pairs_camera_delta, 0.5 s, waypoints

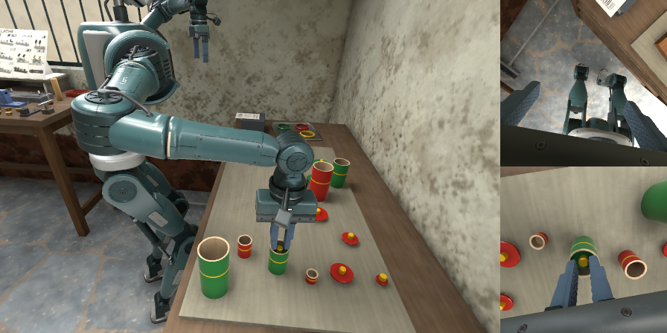R 64 159 541, -4 87 48, -100 -2 -4, 16. L -205 -455 1073, -4 86 51, 44 47 -76, 110. Base. Camera 1321, 4 -86 -51

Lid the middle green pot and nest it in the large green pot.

R: position x=+3 y=-33 z=-10 rotation rx=+0.2 ry=-0.3 rz=+0.6 | base forward=+0 left=+0 turn_left=+0.0
